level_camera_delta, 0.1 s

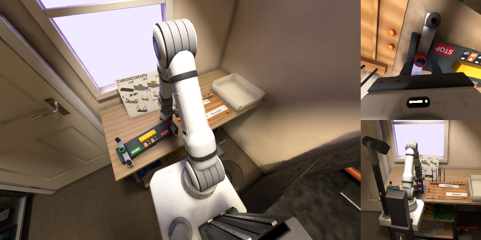R -81 693 488, 0 100 0, -54 0 -84, 42. Base. Head -23 54. Camera 776, 0 81 59, 100 0 0

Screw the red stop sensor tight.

R500500499499446500500 B500500500
